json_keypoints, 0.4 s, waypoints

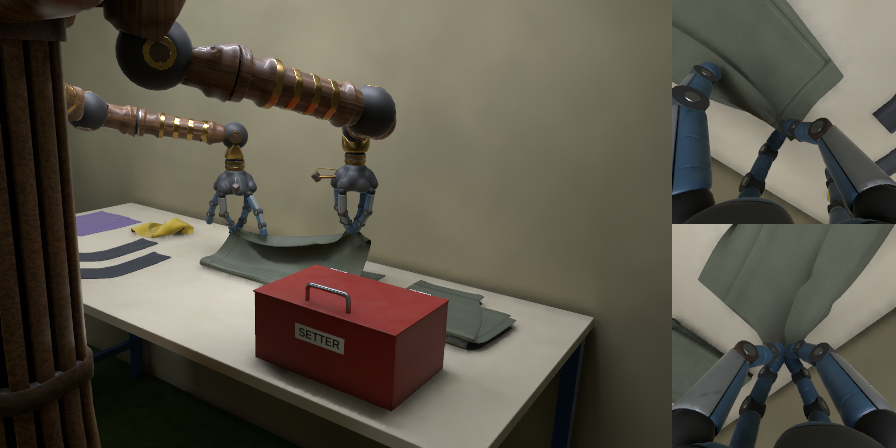R 802 -300 158, -1 0 -100, 99 -16 -1, 5, tips 0 -12 179, 12 3 179, 2 12 179, -10 -3 179. L 781 91 106, -1 0 -100, -99 15 1, 1, tips 0 11 180, 115 0 177, 1 -10 177, -115 0 177. Base. Camera -753 -1005 626, 87 42 -26, 44 -90 3
{"right": {"points": [803.4, -300.0, 278.5, 789.7, -298.3, 158.6, 814.1, -302.2, 158.3], "thumb": [0.0, -12.2, 179.1], "index": [12.1, 2.6, 179.2], "middle": [2.3, 12.1, 179.1], "ring": [-10.0, -3.1, 179.2]}, "left": {"points": [781.4, 91.4, 225.8, 769.9, 92.7, 105.9, 791.2, 89.5, 105.8], "thumb": [0.0, 11.4, 179.6], "index": [115.2, 0.0, 176.8], "middle": [0.7, -9.7, 177.3], "ring": [-115.2, 0.0, 176.8]}, "base": [0.0, 0.0, 0.000]}

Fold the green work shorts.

{"right": {"points": [808.1, -300.5, 271.2, 798.0, -299.6, 151.2, 817.7, -302.8, 151.2], "thumb": [0.0, 8.7, 165.5], "index": [-20.1, -0.2, 156.9], "middle": [0.2, -19.5, 157.4], "ring": [22.0, -0.1, 156.3]}, "left": {"points": [784.1, 91.0, 221.9, 774.1, 92.2, 101.9, 793.9, 89.2, 101.9], "thumb": [0.0, -10.8, 164.6], "index": [115.3, 0.0, 176.7], "middle": [0.3, 18.8, 157.2], "ring": [-115.3, 0.0, 176.7]}, "base": [-0.2, 0.0, 0.000]}
